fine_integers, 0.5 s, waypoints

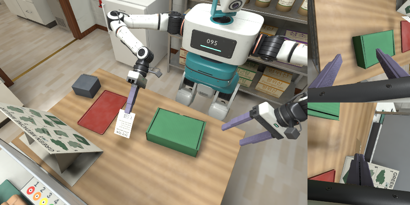R 568 -192 978, 81 13 -57, 56 10 82, 0. L 467 237 1001, 21 -55 -81, 11 -81 58, 90. Base. Camera 904 176 1620, -52 -36 -77, -53 85 -4
56829,-19153,97824,15141,17979,9355,21,46727,23682,100073,25160,2262,2291,9016,0,0,0

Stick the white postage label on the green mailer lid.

48867,-6499,97410,15148,17981,9386,28,46721,23684,100129,25135,2235,2271,9016,0,-5,0
